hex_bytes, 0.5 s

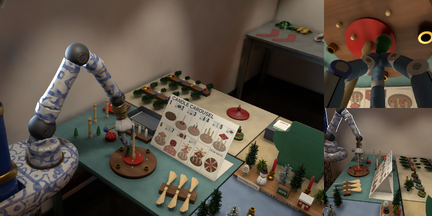R -78 1094 1462, 24 96 -14, 7 13 99, 0, tips 0 -5 147, 5 4 145, -7 3 146. Base. Camera 1937, 4 51 86, 100 -9 0

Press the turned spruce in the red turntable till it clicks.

7BF7E06F7800800800FFF800800800800800800800800800800800800
